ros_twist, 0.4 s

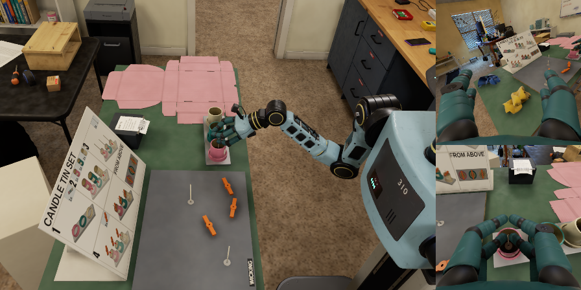R 494 -394 112, 83 -9 -55, -11 -99 1, 1, tips 19 -8 131, 19 9 131, -19 9 131, -19 -9 131. L 381 308 286, 82 -55 -16, -58 -78 -24, 112, tips 19 66 131, 19 -66 131, -19 -66 131, -19 66 131. Base. Camera 557 478 920, -5 -71 -70, -100 3 5

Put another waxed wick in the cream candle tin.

right_twist: {linear: {x: 0.000, y: 0.000, z: 0.000}, angular: {x: 0.00, y: 0.00, z: 0.00}}
right_gripper: {position: 0.015}
right_thumb: {thumb_x: 0.000, thumb_y: -0.007, thumb_z: 0.000}
right_index: {index_x: 0.000, index_y: 0.010, index_z: 0.000}
right_middle: {middle_x: 0.000, middle_y: 0.008, middle_z: 0.001}
right_ring: {ring_x: 0.000, ring_y: -0.007, ring_z: 0.001}
left_twist: {linear: {x: 0.000, y: 0.000, z: 0.000}, angular: {x: 0.00, y: 0.00, z: 0.00}}
left_gripper: {position: 0.112}
left_thumb: {thumb_x: 0.000, thumb_y: 0.000, thumb_z: 0.000}
left_index: {index_x: 0.000, index_y: 0.000, index_z: 0.000}
left_middle: {middle_x: 0.000, middle_y: 0.000, middle_z: 0.000}
left_ring: {ring_x: 0.000, ring_y: 0.000, ring_z: 0.000}
cmd_vel: {linear: {x: 0.000, y: 0.000}, angular: {z: 0.000}}
